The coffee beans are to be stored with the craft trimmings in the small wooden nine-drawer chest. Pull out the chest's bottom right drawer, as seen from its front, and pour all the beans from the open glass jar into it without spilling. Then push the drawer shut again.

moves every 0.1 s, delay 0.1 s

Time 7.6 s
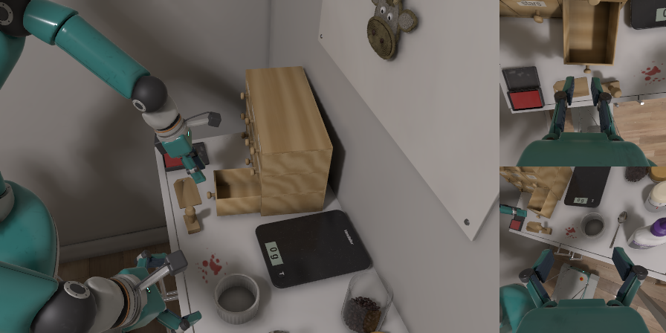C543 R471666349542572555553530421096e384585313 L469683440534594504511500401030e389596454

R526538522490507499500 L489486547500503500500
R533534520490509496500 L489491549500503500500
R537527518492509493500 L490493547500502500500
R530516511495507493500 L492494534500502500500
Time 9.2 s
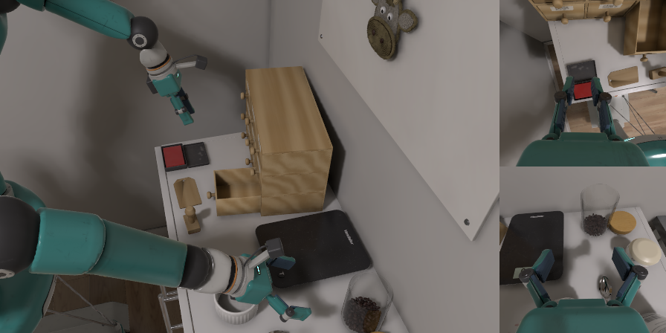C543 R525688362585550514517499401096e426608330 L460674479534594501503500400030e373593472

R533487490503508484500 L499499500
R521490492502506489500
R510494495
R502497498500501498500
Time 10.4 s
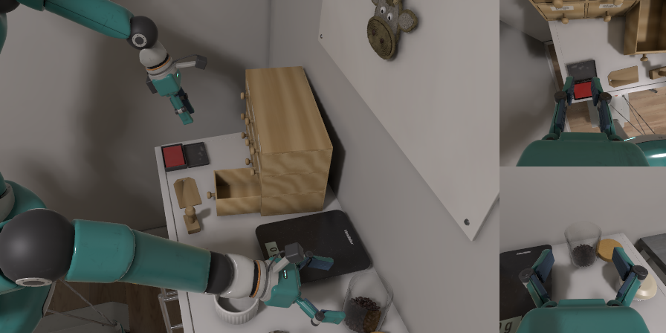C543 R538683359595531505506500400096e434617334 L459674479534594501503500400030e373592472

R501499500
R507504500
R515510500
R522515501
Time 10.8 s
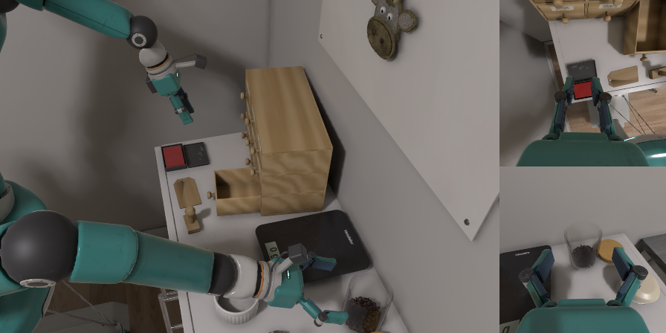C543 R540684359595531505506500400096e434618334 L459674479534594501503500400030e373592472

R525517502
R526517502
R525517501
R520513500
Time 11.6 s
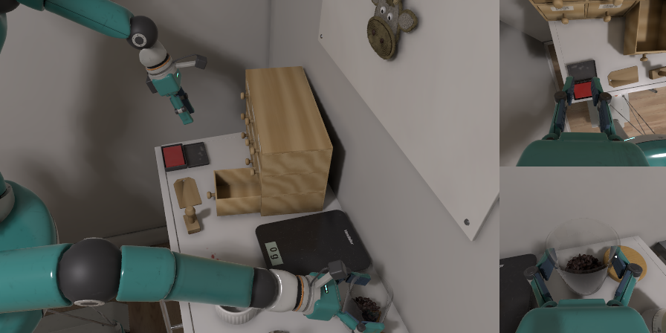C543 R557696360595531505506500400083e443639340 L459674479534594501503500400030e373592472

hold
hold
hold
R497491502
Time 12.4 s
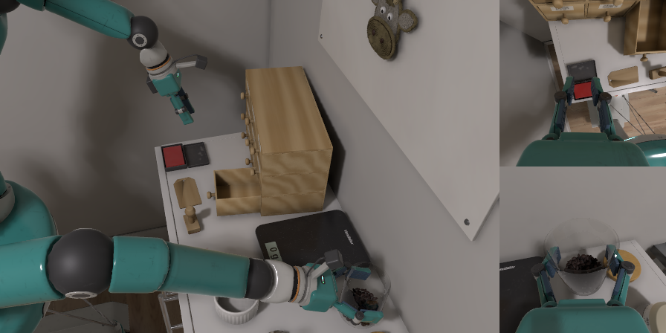C543 R554689361595531505506499400077e442634339 L460674479534594501503500400030e373592472

R462477509489500498500
R456483511486499497500
R454486512484499498500
R454489516483500498500
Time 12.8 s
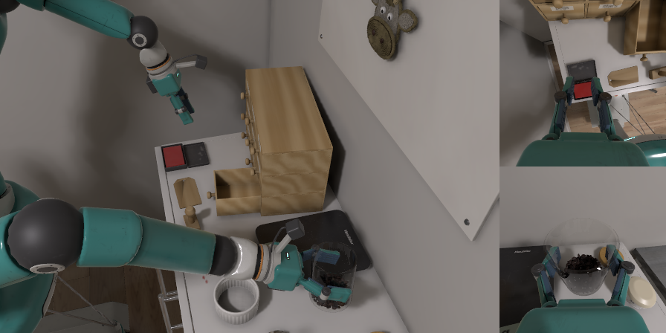C543 R537680366596529501506481402077e435618339 L459674479534594501503500400030e373592472

R456490520483500497500
R460491523482500497500
R463493526482499497500
R465495529483499497500
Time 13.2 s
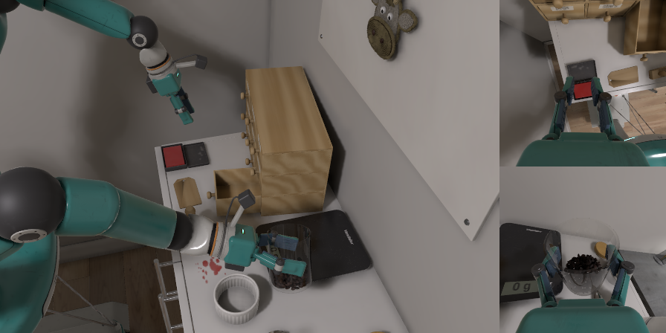C543 R519677375597524494506456411077e429609344 L460674479534594501503500400030e373592472

R468496533483500497500
R471497536482500497500
R473499539482499498500
R477500542482499498500
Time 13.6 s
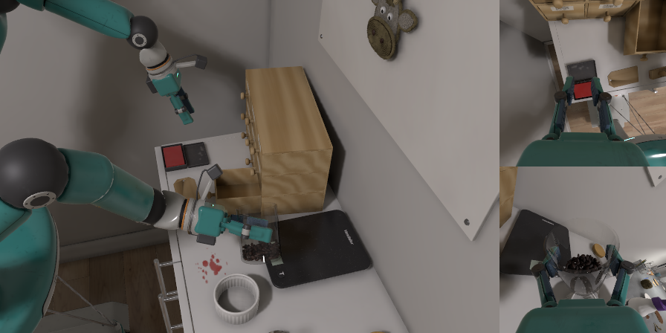C543 R505676389598518489504433426077e426608357 L459674479534594501503500400030e373592472

R480501544483499497500
R483502544484499497500
R486502541486499498500
R490502532490499498500
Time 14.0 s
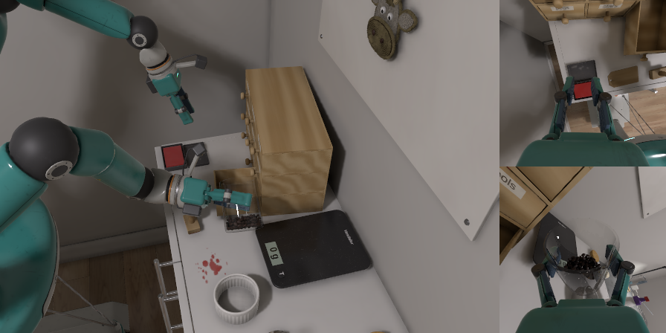C543 R497678409598512487502417445077e423612374 L460674479534594501503500400030e373592472

R494501521493499498500
R497500510
R499498503499500500500
hold
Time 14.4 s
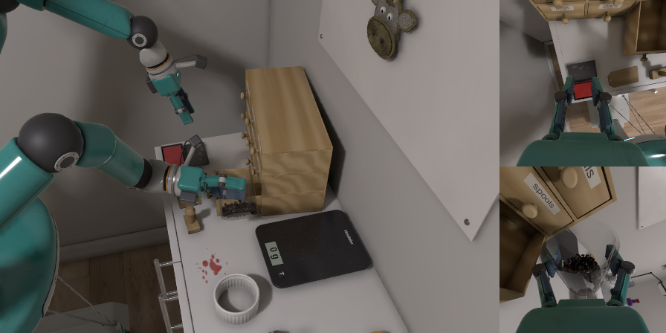C543 R495679417599508486501412452077e421617383 L460674479534594501503500400030e373592472

hold
hold
hold
hold
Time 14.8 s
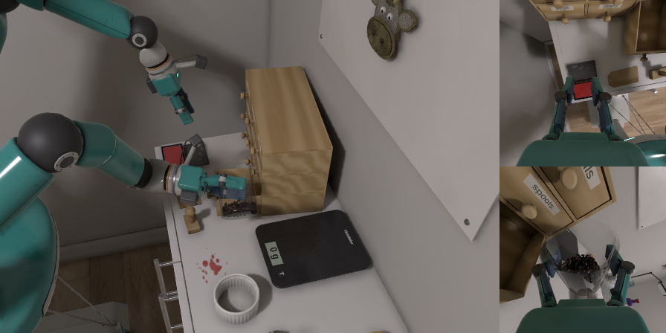C543 R495679417599509486501412453077e421617383 L460674479534594501503500400030e373592472

hold
hold
R499498500499500500500
R499498500496500500500
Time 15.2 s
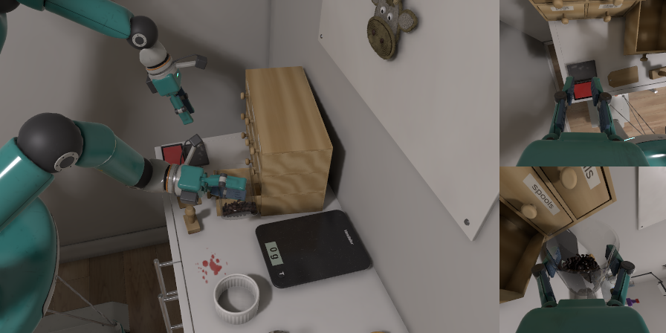C543 R495679417599509486501412453077e421617383 L460674479534594501503500400030e373592472

R499497501493500499500
R499496502490500498500
R499496503486500497500
R498496503483500497500
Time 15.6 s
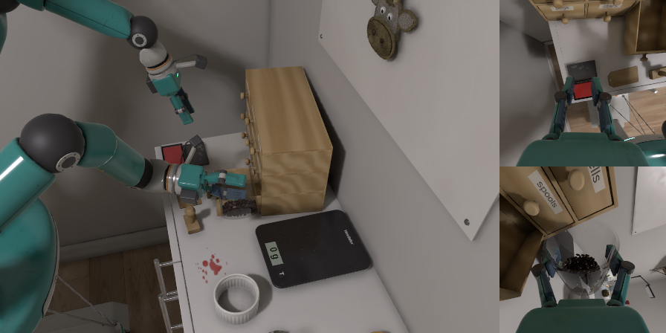C543 R495678417599505485499407464077e422618384 L459674479534594501503500400030e373592472

R498495504483500497500
R498494505483500497500
R498495505482500497500
R499495505483500497500
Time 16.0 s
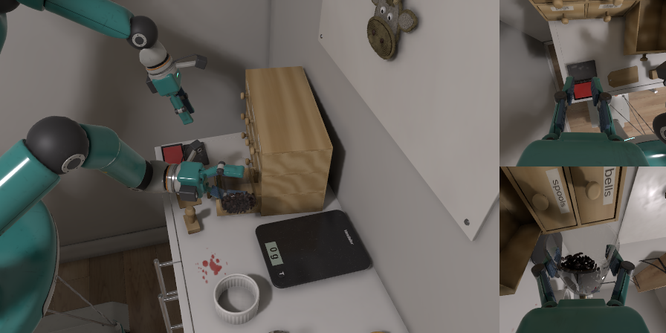C543 R495677419599497485495401490077e422621387 L459674479534594501503500400030e373592472

R499495505485500497500
R498496504488500498500
R498496503491500498500
R499496503492500498500
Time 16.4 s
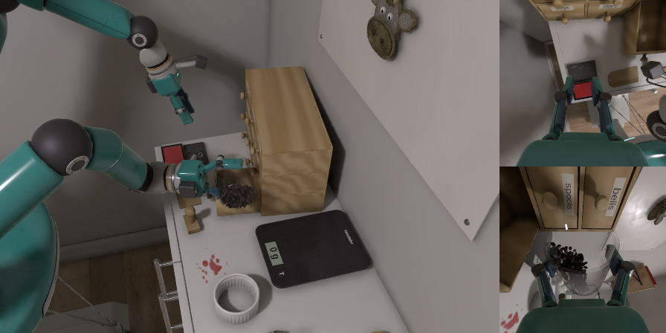C543 R494676421599490486491401511077e422624388 L460674479534594501503500400030e373592472

R499497503493500498500
R499497502493500499500
R499497502492500499500
R499497503492499499500
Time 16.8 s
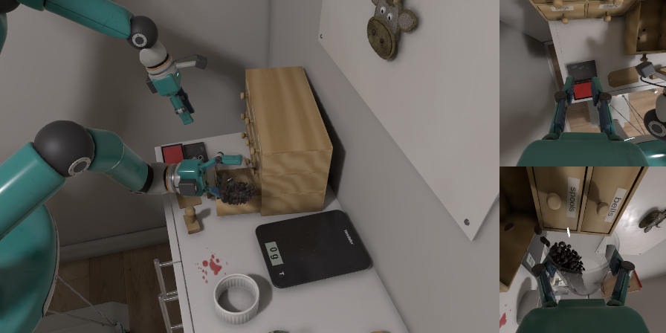C543 R494675423598486488489403523077e422625389 L460674479534594501503500400030e373592472

R498497503493499499500
R498497502493500498500
R499497502493500498500
R499498502493500499500
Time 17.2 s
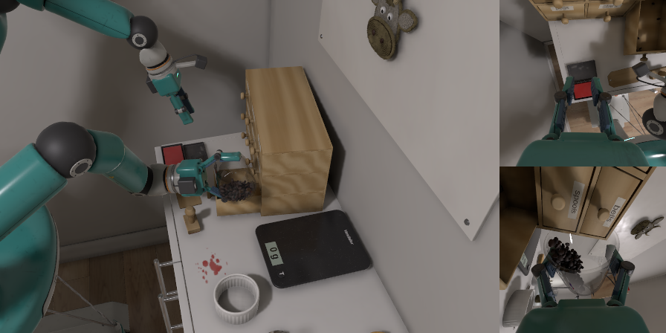C543 R494675424598483490487407533077e423626389 L459674479534594501503500400030e373592472

R499498503492500499500
R499498503492500499500
R499498502493500498500
R498497502493500498500
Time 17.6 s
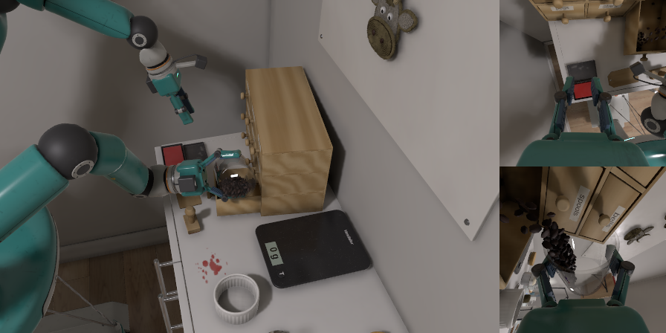C543 R494675425598480492486411544077e423627390 L459674479534594501503500400030e373592472

R498497503492500499500
R499497503492500499500
R499498503493500499500
R499498502494500499500
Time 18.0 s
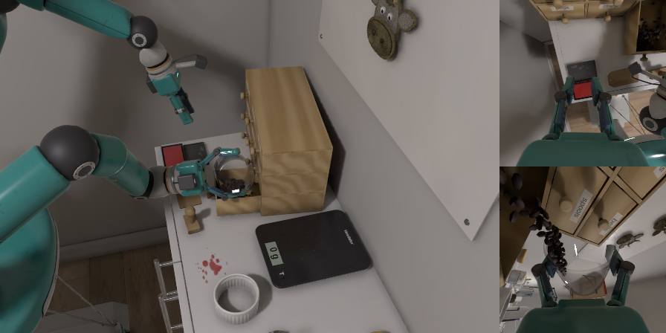C543 R493675426597477495484417554077e424628390 L459674479534594501503500400030e373592472

R499498502494500499500
R499498501
hold
hold
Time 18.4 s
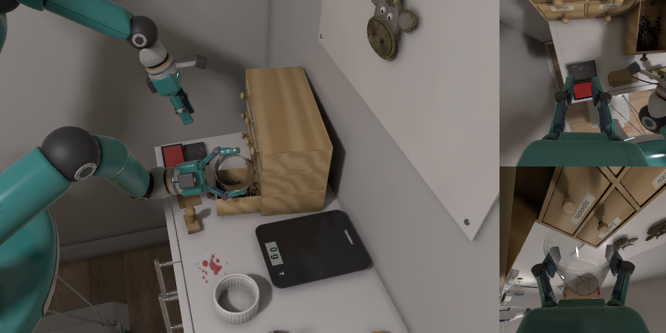C543 R493675427597476496483421559077e424629390 L459674479534594501503500400030e373592472

hold
hold
R498494492503500500500
R496490483507500500500
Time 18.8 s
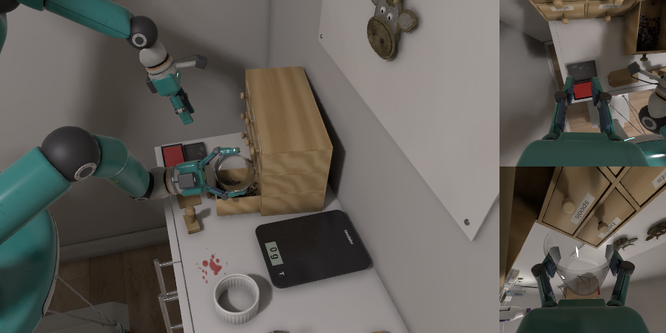C543 R493674427597476496483421559077e424629390 L460674479534594501503500400030e373592472

R496486471513500502500
R498484463518501503500
R504486461521501503500
R511491462524501503500
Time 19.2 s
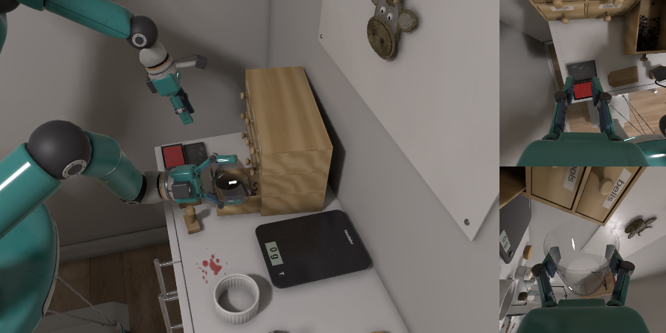C543 R492669413598481491486409540077e424620383 L459674479534594501503500400030e373592472

R516495466525501503500
R518498469525500504500
R520500471525500504500
R522501472524501503500
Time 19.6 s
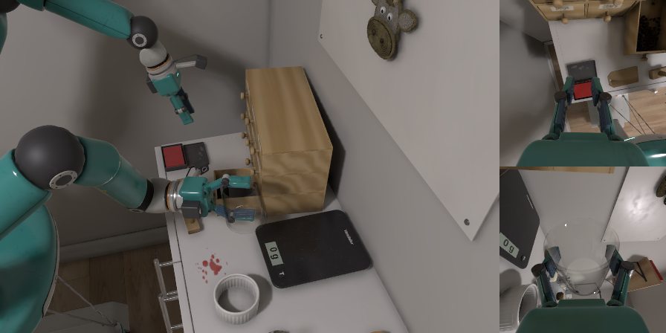C543 R500668399599491485492400502077e426614372 L460674479534594501503500400030e373592472

R524503474524501503500
R525504476525500504500
R525505477525500504500
R526505477525500504500
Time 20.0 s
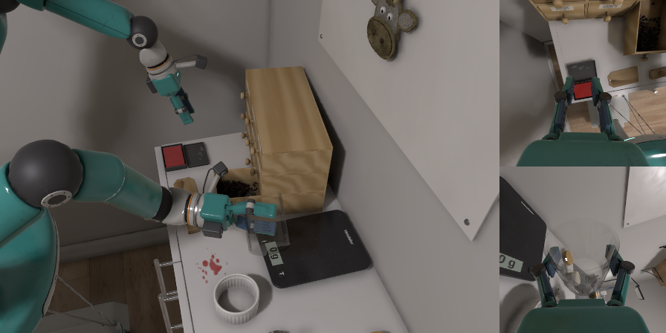C543 R511671387599503483497407465077e428612361 L460674479534594501503500400030e373592472

R527506478525500504500
R528507479524500503500
R529508481524500503500
R529509482525500504500
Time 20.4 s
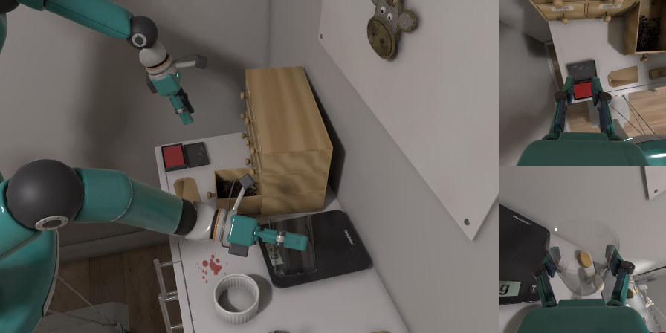C543 R524675378598515486501427432077e431613352 L459674479534594501503500400030e373592472

R530509482525500504500
R531509482524500503500
R531510483524500503500
R532511484525500504500
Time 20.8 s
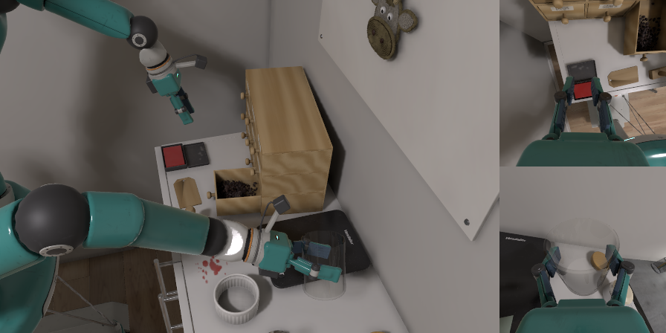C543 R538680370597524493504458409077e435618345 L459674479534594501503500400030e373592472

R533511485525500504500
R532513486524500503500
R525518488517500502500
R518522491510500501500
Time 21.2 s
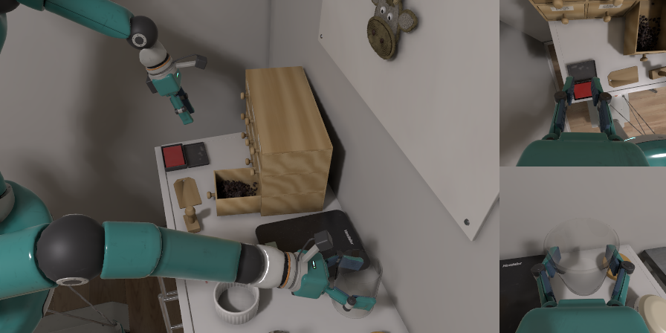C543 R553686363595530503505494400077e440628341 L460674479534594501503500400030e373592472

R510520496
R504516498501500500500
R501511500
R500506500
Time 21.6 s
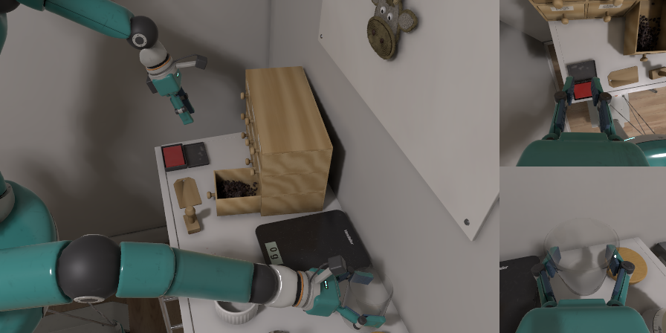C543 R557695361595531505505500400077e443638340 L460674479534594501503500400030e373592472

hold
R498500500
hold
hold
R499498500
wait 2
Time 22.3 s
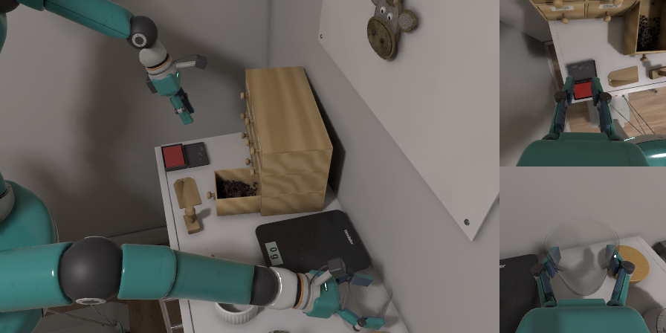C543 R557696361595531505505500400077e444640340 L459674479534594501503500400030e373592472

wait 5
R499498500500500500519 L499499498
L501500492500499500500
L503501484
L505503472500499500500
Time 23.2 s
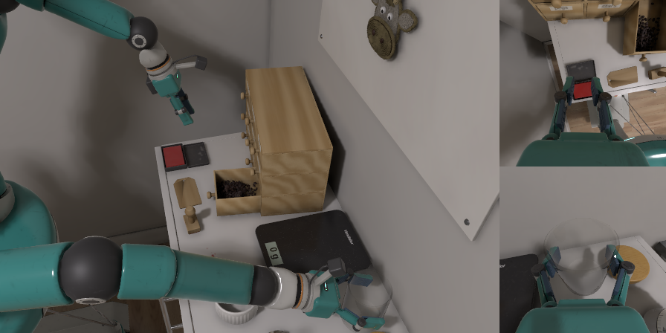C543 R557696361595531505505500400078e444640340 L460674477534594501504500400030e373592472

L507504463500498500500
L509505457500497500500
R499498499 L510506454500497500500
R494495500 L510506453500497499500
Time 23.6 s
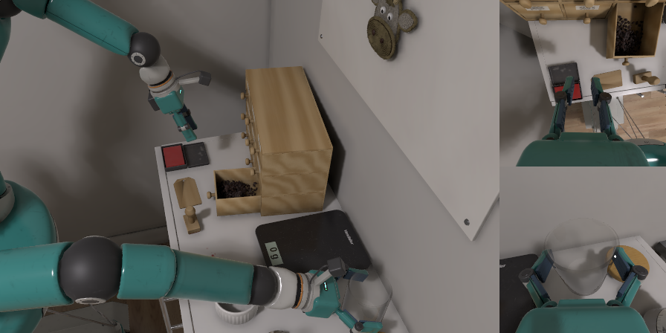C543 R557696361595531505505500400096e444639340 L463677462534594502507500400030e378592466

R488491500 L510507453500498499500
R481484499 L510511457500498500500
R475479499 L510516463499498500500
R473475499 L508524475
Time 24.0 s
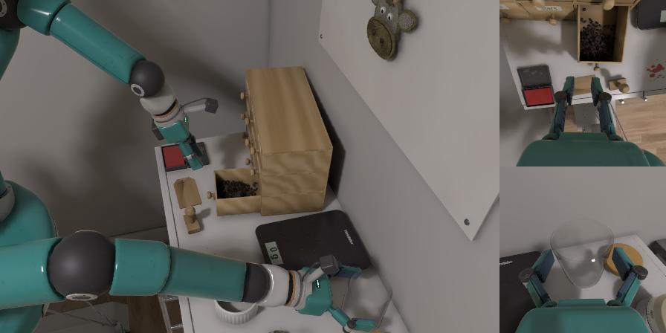C543 R552693361595531505505500400096e441633339 L468681442534594504510501401030e386594456

R473472499 L506529488500499499500
R474469499 L504531497
R475466499 L503528500
R477465499 L502521500
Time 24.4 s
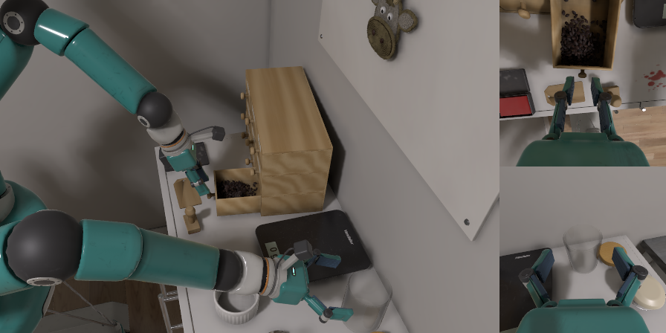C543 R540682360595531505505500400096e434617335 L471694435534594505512500401030e394600452

R481465499 L500514500
R486472499 L499506500
R490481500 L499501500
R495490500
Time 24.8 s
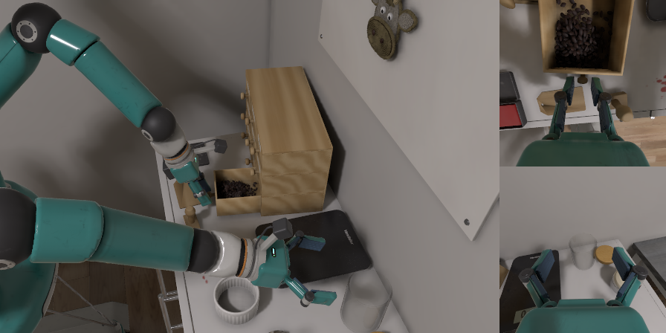C543 R532668360595531505505500400096e425606332 L472701435534594504512500401030e398604452

hold
hold
L504498501
L508498501
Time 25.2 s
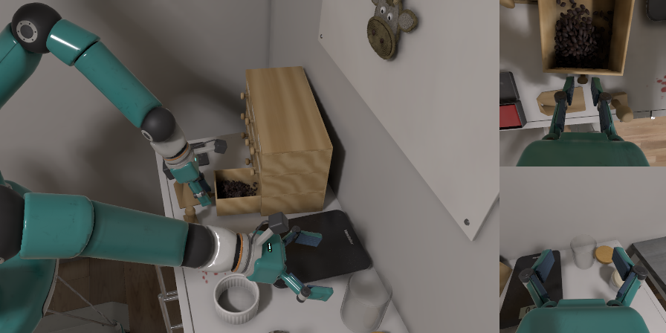C543 R531666360595531505505500400096e424604332 L472701435534594504512500401030e398604452

L515499502
L522499503
L528499503500500498500
L531499504500500496500
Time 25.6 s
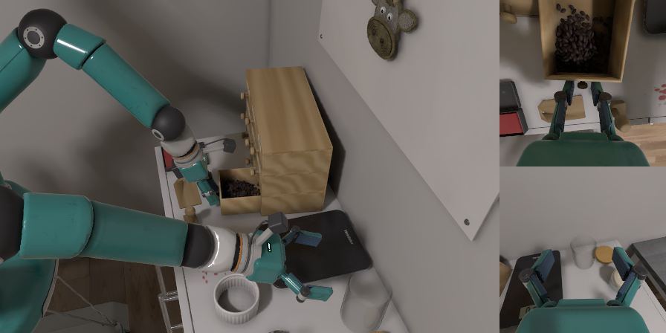C543 R531666360595531505505500400096e424604332 L480701436534594504512500401030e402609451

L531500504501500493500
L530500503501500491500
L526500503501500492500
L521499503501500493500
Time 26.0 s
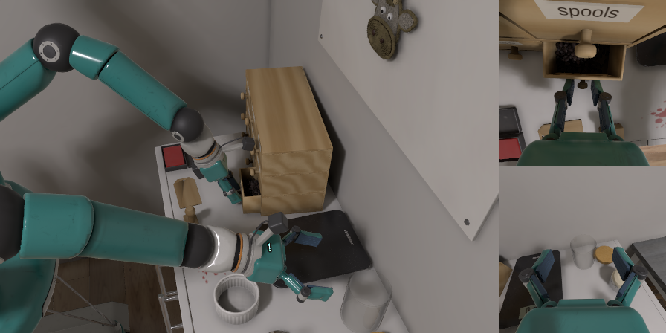C543 R531666360595531505505500400096e424604332 L491702437541591505512500401030e406614450

L515499502501500495500
L510499501500500497500
L507499501500500498500
L505499501
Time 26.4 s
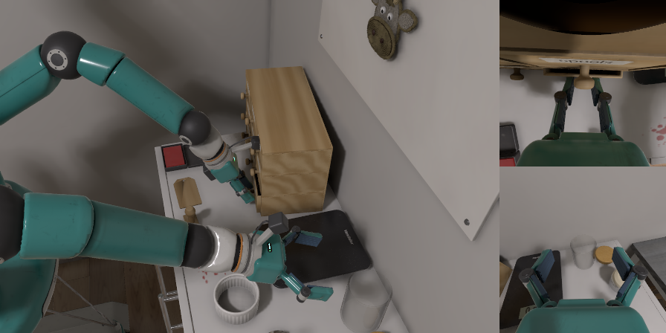C543 R531666360595531505505500400096e424604332 L498702438548588506512500401030e408617450

L504498500500500499500
L504498500
L504499500500500499500
L503499500
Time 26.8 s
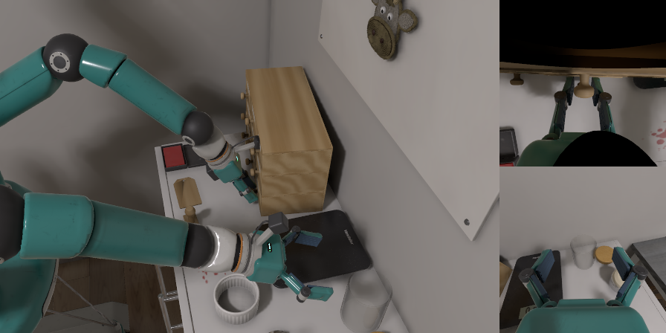C543 R531666360595531505505500400096e424604332 L500702438548587506512500401030e409618449

L502498500500500499500
hold
hold
L496495500
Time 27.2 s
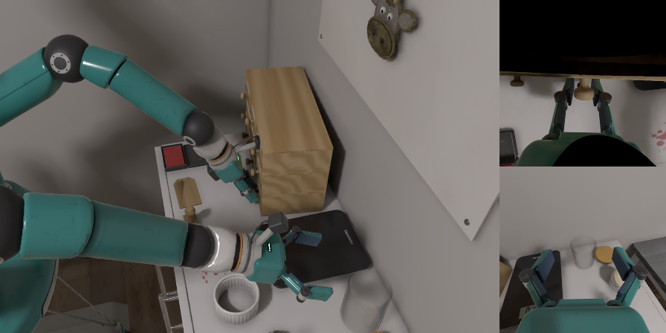C543 R531666360595531505505500400096e424604332 L500702438549587506512500401030e409618449

L489489499500500499503
L479483497500500501500
L474476496500500502510
L472470496500500504500
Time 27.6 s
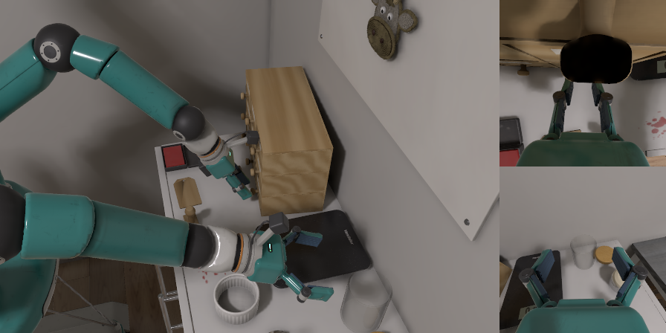C543 R531666360595531505505500400096e424604332 L494697438549587506512500401034e406613450

L472466497499500506509
L473466497499500507500
L475469497499500507505
L481476497500500506500
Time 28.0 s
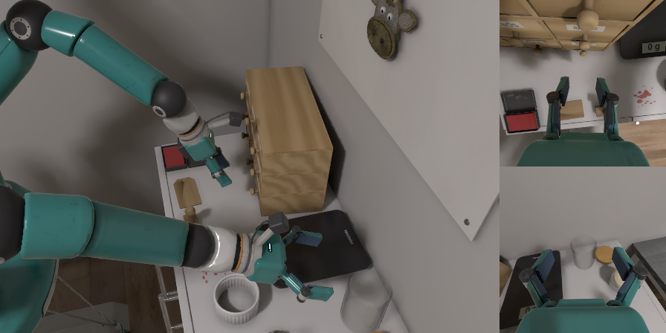C543 R531666360595531505505500400096e424604332 L483683436542591505512500401049e396602451

L487483498500500504500
L493491499
hold
hold
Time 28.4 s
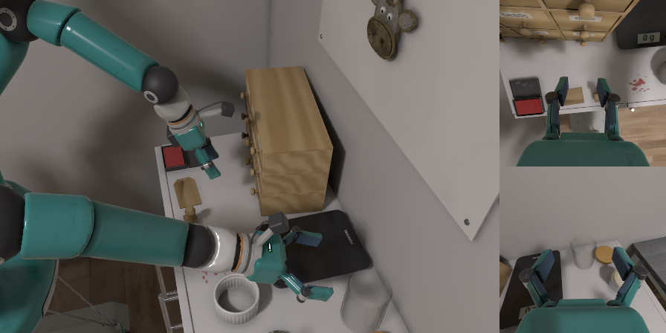C543 R531666360595531505505500400096e424604332 L478677436538593505512500401050e391597451

hold
hold
hold
hold
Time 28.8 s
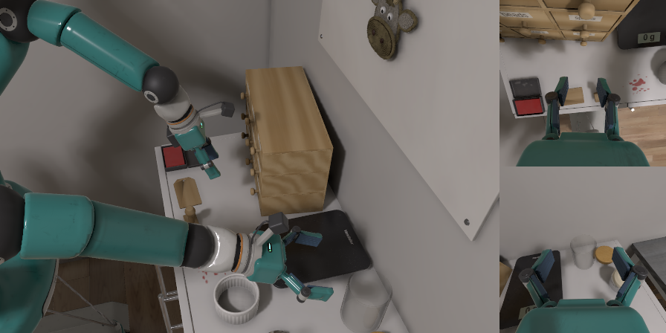C543 R531666360595531505505500400096e424604332 L478677436537593505512500401050e391597451

hold
hold
hold
hold
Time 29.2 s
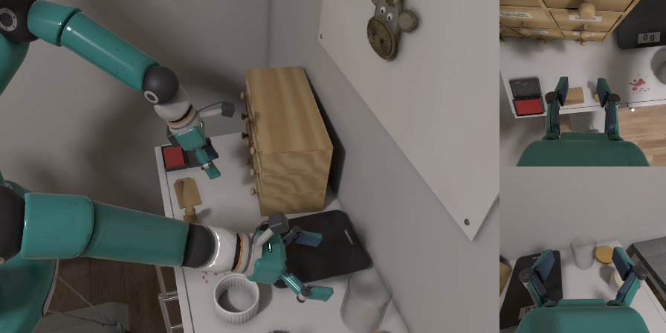C543 R531666360595531505505500400096e424604332 L478677436537593505512500401050e391597451

done
